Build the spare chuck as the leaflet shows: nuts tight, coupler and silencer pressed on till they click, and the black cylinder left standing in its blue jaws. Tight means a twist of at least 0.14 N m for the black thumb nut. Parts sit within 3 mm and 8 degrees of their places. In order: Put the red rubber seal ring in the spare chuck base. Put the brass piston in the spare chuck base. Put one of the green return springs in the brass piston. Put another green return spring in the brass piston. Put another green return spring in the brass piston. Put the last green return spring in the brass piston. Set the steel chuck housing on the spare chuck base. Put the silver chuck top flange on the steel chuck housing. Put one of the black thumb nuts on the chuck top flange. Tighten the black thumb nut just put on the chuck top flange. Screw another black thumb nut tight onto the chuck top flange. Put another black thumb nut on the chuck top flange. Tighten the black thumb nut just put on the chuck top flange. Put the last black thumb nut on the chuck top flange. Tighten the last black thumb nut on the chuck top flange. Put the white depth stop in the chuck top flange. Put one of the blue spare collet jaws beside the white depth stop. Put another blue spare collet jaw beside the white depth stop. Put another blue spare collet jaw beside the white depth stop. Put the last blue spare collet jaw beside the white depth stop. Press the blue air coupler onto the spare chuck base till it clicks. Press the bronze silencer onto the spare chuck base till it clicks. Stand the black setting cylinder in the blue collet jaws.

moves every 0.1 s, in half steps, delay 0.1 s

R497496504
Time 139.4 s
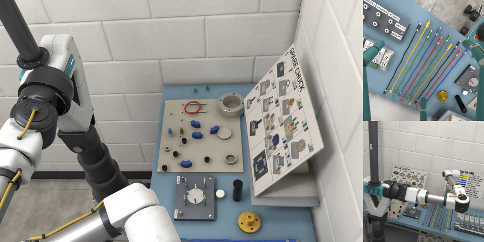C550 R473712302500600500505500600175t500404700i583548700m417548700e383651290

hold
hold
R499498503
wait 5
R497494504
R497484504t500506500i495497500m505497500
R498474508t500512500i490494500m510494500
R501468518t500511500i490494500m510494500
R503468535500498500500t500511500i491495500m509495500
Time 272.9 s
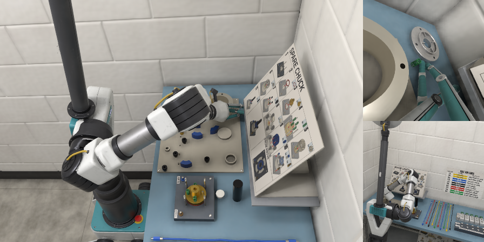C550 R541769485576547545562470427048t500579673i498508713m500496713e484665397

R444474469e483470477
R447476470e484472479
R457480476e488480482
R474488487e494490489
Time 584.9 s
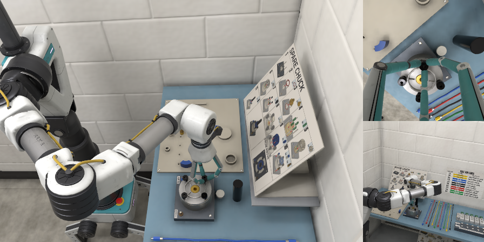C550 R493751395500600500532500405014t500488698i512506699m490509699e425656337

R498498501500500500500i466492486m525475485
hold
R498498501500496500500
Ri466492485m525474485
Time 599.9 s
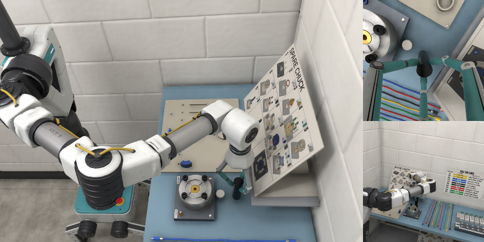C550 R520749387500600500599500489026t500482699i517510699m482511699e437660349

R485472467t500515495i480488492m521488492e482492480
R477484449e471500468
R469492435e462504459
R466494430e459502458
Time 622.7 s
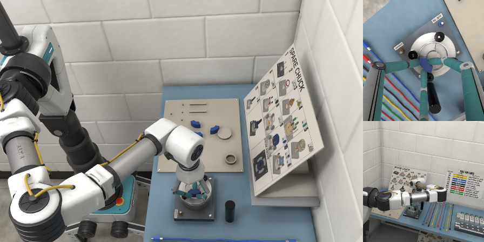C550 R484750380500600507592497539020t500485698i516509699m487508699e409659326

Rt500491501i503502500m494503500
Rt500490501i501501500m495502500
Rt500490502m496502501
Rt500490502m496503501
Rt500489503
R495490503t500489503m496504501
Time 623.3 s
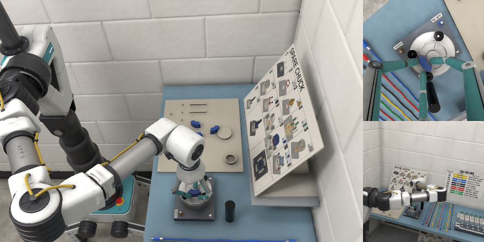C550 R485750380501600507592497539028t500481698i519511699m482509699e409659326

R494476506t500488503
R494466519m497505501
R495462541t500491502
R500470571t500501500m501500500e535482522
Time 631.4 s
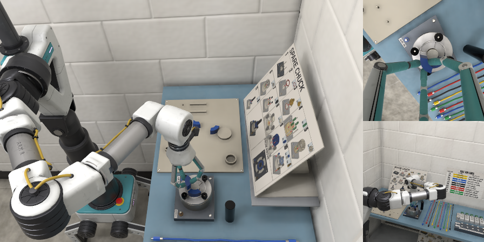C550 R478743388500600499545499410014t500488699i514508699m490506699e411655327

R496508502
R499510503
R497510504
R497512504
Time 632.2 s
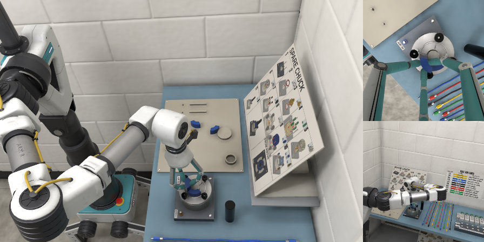C550 R478747388504600499540497409014t500488699i514508699m490506699e410657326

R497510504
R497510504
R497508504
hold
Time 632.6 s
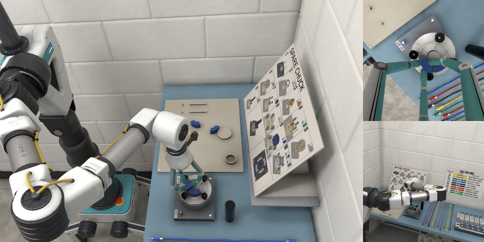C550 R478749388504600499540497409014t500488699i514508699m490507699e410658326

hold
hold
hold
Rt500502500i493497498m504499499
Rt500499500i500500501m500500501
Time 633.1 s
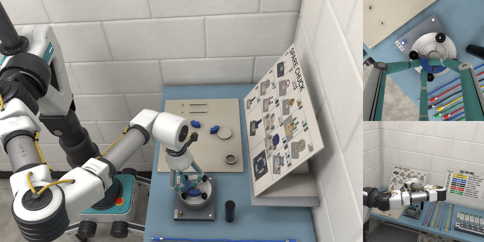C550 R478750388504600499540497409014t500488699i514508699m490507699e410658326

Ri501500500m499501500
Rt500498500i501501500m499501500
Rt500498500i501501499m498501499
Rt500497500i502501499m498502500
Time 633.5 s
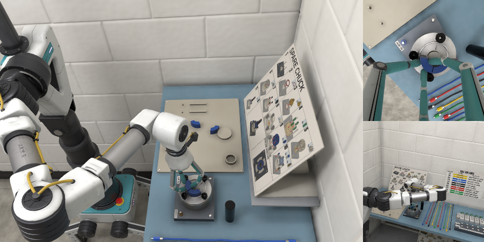C550 R478750388504600499540497409018t500487699i516510700m488508700e410658326

Rt500491500i505502499m493504500
Rt500489501i503502500
Rt500488501i501500500
Rt500488502m498501500
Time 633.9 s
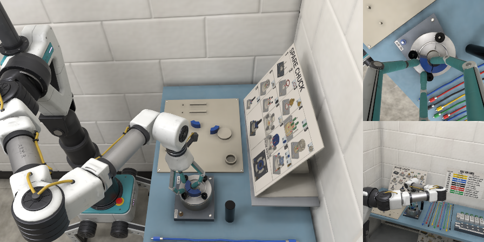C550 R478750388505600499540497409028t500483698i520512699m482510699e410658326

Rt500488502m498502500
R497498506t500488503
R498490508t500487503
R497476511t500487504m498503501e498486501
R497466524500496500500t500487503
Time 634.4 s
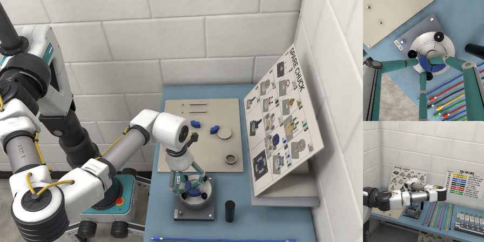C550 R478749387504600499540497408031t500480698i520511699m480510699e410658326

R500460546500492500500t500488503
R504468571498484501500t500501500m501500500
R508484594499472503500t500508499m501499500
R511500612499458503500t500509498
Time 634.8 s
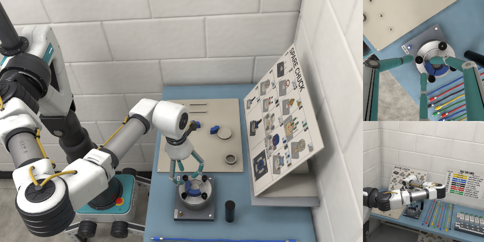C550 R478744395504600499546497411038t500471701i520511699m480512700e413655329

R513508625499446503500e583494564
R512512630499438503500e587494576
R509512629499434503500e582494579
R510512627499432503500
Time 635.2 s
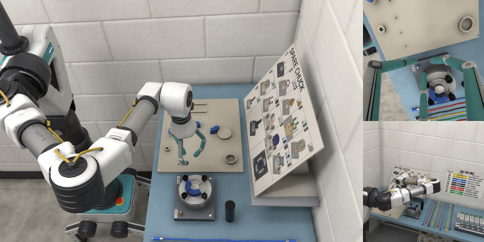C550 R481745416503600499571498429033t500477699i520511699m480511700e428653340

R511510624498430501500
R511510624498430501500
R510510627501430502500
R512512630501434502500e560510597
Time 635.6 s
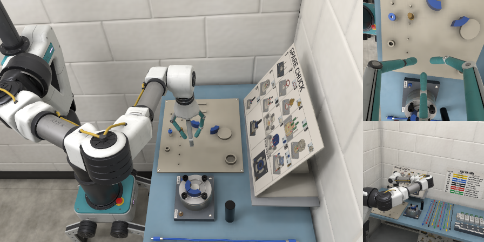C550 R483747437502600499593498463033t500477699i520511699m480511700e442654355

R513512632501438502500e556512604
R512516626501446502500e551514602
R508522612501456502500e539520593
R505530584500470500500e527520570
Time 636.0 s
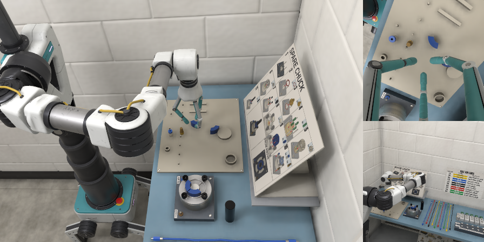C550 R485750458500600500600500498033t500477699i520511699m480511700e452655373

R504530553
R501526527
R499516510502498499500
R497506504
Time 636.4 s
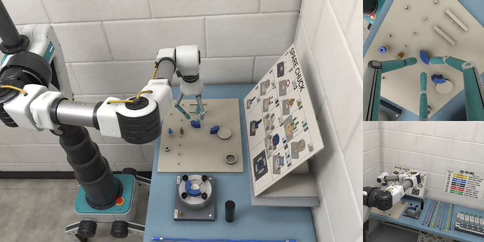C550 R486755467500600499600500508033t500477699i520511699m480511700e456658384

hold
hold
R496508502
R496520502
R496538502
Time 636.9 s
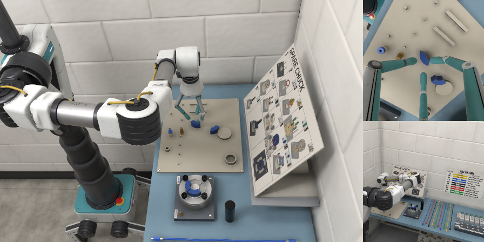C550 R486756467500600500600500508033t500477699i520511699m480511700e456659384

R496546502
R496544502
R499534503
R499520503
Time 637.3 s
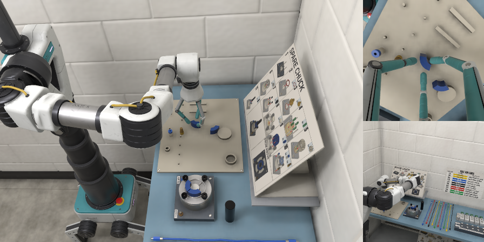C550 R486763467500600500600500508033t500477699i520511699m480511700e456664384

hold
hold
hold
hold
hold
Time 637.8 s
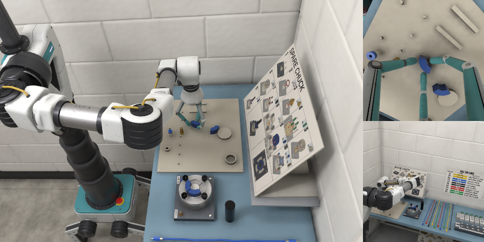C550 R486766467500600500600500508033t500477699i520511699m480511700e456666385

Rt500505500i496498500m505497500
hold
Rt500505500i496498500m505497500
Rt500505500i496498500m505497500
Rt500505500i496498500m505497500
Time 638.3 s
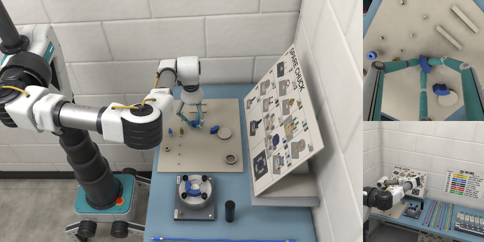C550 R486766467500600500600500508021t500483699i515509699m486508700e456665385

Rt500505500i496498500m505497500
Rt500502499i496498499m504498498
Rt500506497i491495496m509495496
Rt500507497i488493495m511495495
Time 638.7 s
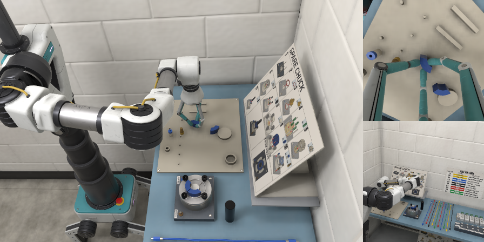C550 R486766467500600500600500508016t500486700i514508700m488506700e456665385

hold
R497490499
R498474496i490494496m509497497
R499456482500494500500
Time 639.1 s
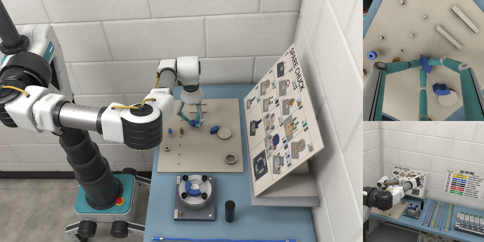C550 R486766467500600500600500508014t500487699i514508699m489505699e456665385

R500444459500482500500e486462458
R504444432500466500500
R505450409500448500500
R505462397498436501500
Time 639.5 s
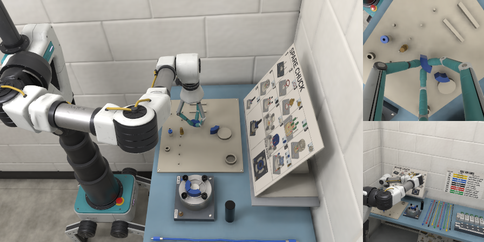C550 R486757459500600500598499520014t500487699i514508699m490506699e454660378

R505468397498428501500i489494496m510498497
R505474404498426501500
R504474411498426501500
R504476416498426501500
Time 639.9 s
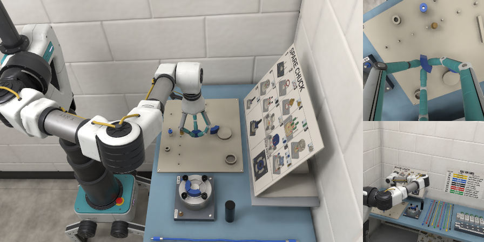C550 R488752442500600500582499558014t500488699i514508699m490506699e447657364

R503476418498426501500e459480441
R504476420498426501500
R504476420498426501500
R504476420500426500500
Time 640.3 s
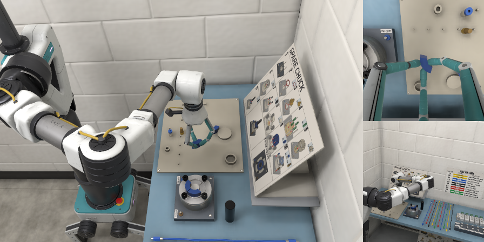C550 R489748428500600500550500587014t500488699i514508699m490506699e441654354

R503476418500426500500
R504474416497426499500
R503474414497426499500e450490450
R505474409497426499500
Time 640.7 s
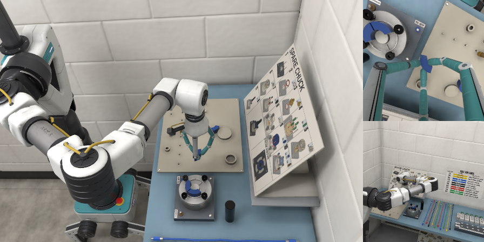C550 R490744413500600500509500600014t500488699i514508699m490506699e433653345

R505472401498428501500
R505474400498434501500
R505482404498442501500
R504496423498458501500
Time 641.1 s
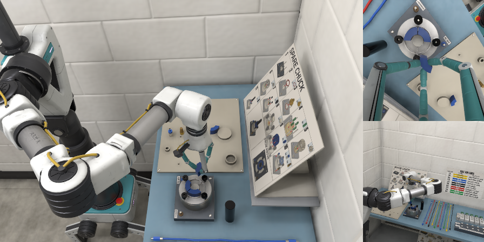C550 R491740396500600500469500595014t500488699i514508699m490506699e424652337

R502512449500476500500t500505499m509499498
R501518472
hold
hold
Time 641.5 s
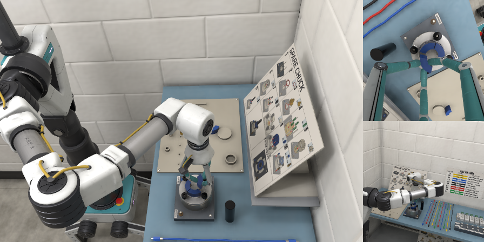C550 R491742387500600501455500589015t500488699i514508699m490507699e419654332

hold
R497498504
hold
R499498503
R503500501501502506500e508492507
R507502501504504511500e516496512
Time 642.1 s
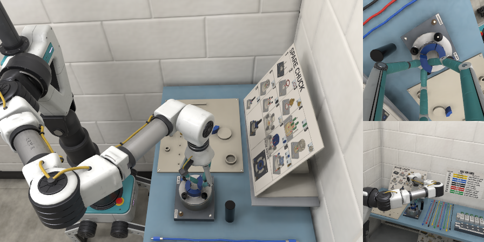C550 R491743387500600500455500589015t500488699i514508699m490507699e419655332

R507504501
R504508503
R498510501
R496510502
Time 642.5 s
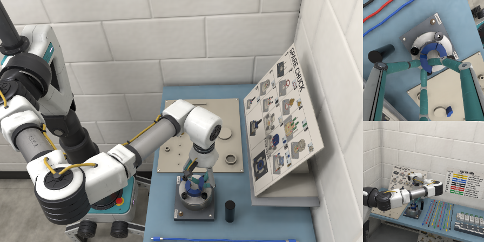C550 R492744387495600502457496590015t500488699i514508699m490507699e421654334

R496510502
R499510503
R499510503
R497512504
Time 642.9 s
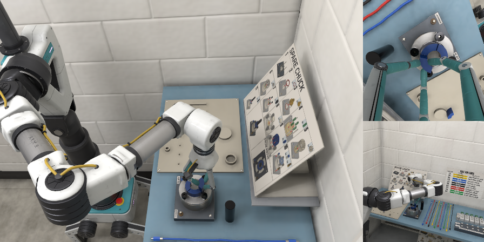C550 R492746387495600502457496590015t500488699i514508699m490507699e422655334

R496512502
R496512502
R498510501
R499510503i488494496m509498497
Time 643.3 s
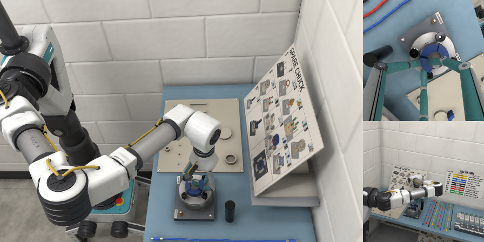C550 R492749387495600502457496590015t500488699i514508699m490507699e422656334

hold
hold
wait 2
Rt500502499i494497498m505499498
Rt500501500i500500501m501500500
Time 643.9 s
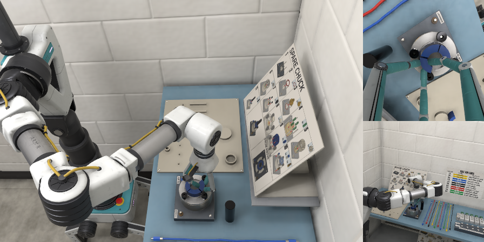C550 R492750387495600502457496590015t500488699i514508699m490507699e422657334

Rt500499500i501500500m499501500
Rt500498500i501501499m498501500
Rt500497500i501501499m498501500
Rt500497500i502501500m498502500
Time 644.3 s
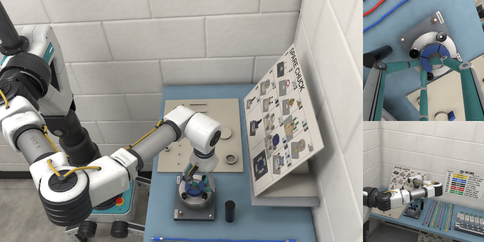C550 R492750387495600502457496590018t500487699i516509700m489507700e422657334

Rt500493500i505503500m493504500
Ri503502500
Ri501501500m494503500
Rt500498500
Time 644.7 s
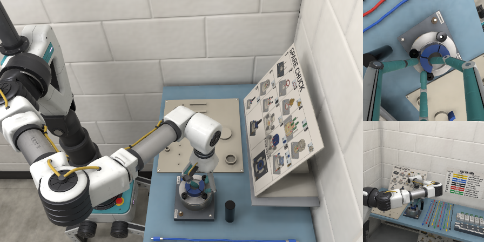C550 R492750387495600502457496590030t500480699i520512699m483510699e422657334

Rt500498501
Rt500497501
R497488504
R498474505
R502462520500504500500
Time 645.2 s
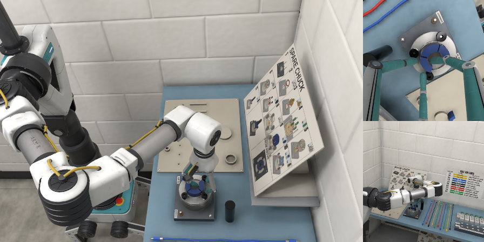C550 R492749387495600502457496590033t500477700i520512699m480511699e422657334

R504460541500508500500
R509470570498516501500t500501500m501500500e535484531
R514486597497528499500e555482550
R519500619496540497500
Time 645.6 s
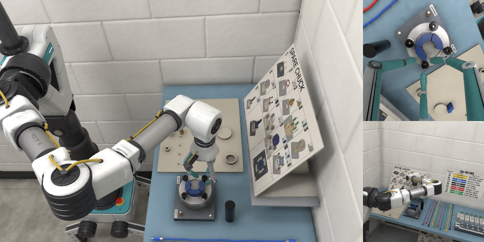C550 R493744394495600502462496593033t500477700i520512699m480512699e425655337

R522510632496550497500
R522512636496558497500
R522514636496564497500e570502587
R520514637497566495500e565500590
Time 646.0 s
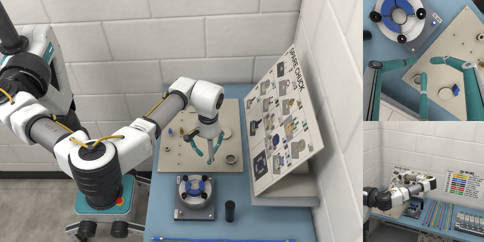C550 R498746416496600501491499600033t500477700i520512699m481512699e436653349

R520512637497566495500
R520512637497564495500
R522512636497560495500
R520516628498552496500e548514606
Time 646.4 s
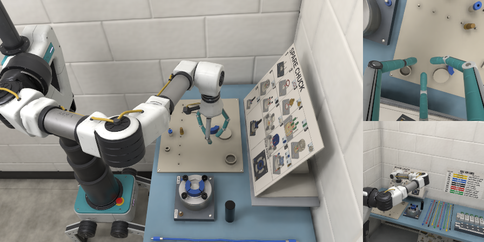C550 R502748438499600499528501596033t500477700i520512699m481512699e448653365

R517522616500542496500e537514594
R513528586501528497500
R507532555501516497500
R504528528
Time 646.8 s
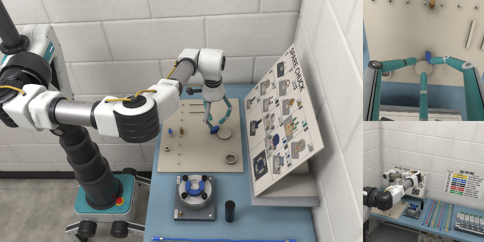C550 R505752457500600498550502587033t500477700i520512699m481512699e455655382

R500516512
hold
R496500502
hold
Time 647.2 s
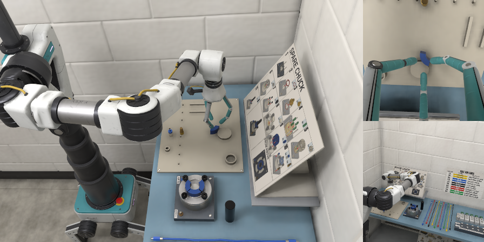C550 R505755459500600499551501586033t500477700i520512699m481512699e456658386

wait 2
R498508501
R498520501
R500536500
R501544502
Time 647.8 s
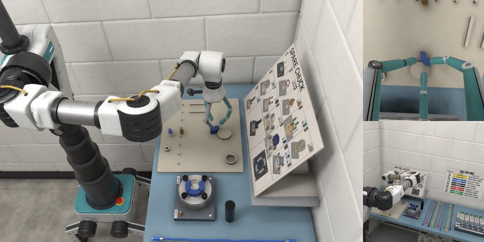C550 R505757458500600499551501586033t500477700i520512699m481512699e456659385

R501542502
R498534501500502500500
R498520501
hold
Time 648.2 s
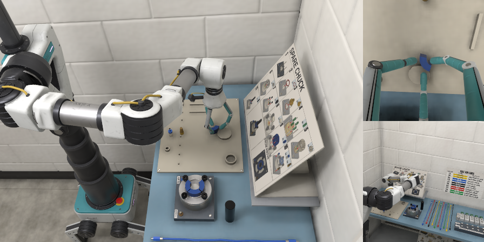C550 R506764458500600499551501586033t500477700i520512699m481512699e457663386

hold
hold
Rt500503500i498499500m502498500
Rt500506500i496498500m504497500
Rt500506500i496498500
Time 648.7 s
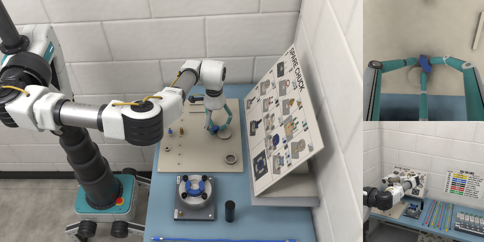C550 R506765458500600499552501585031t500478700i519511699m481511699e457664386

Rt500506500i496498500m504498500
Rt500506500i496497500m504498500
Rt500506500i496497500m504498500
Rt500501500i500499500m504498500
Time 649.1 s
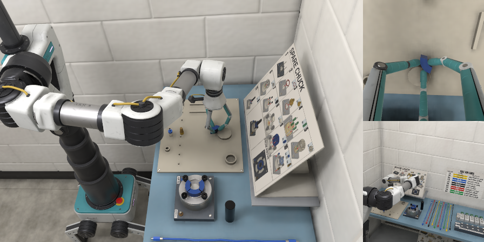C550 R506765458500600499552501585018t500486700i514509700m486508699e457664386

Rt500504499i496497499m503498499
Rt500508497i490494496m507496497
Rt500510496i487493495m509495496
R498496501i488492495
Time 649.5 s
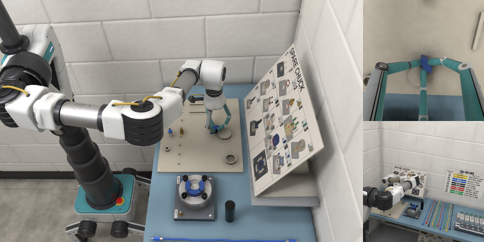C550 R506765458500600499552501585015t500489700i514509700m488506699e457664386

R497484499t500507498i490492496m508498498
R495468496500498500500t500506498i490491496m508500498e497478490
R491452480500486500500
R485444460500470500500
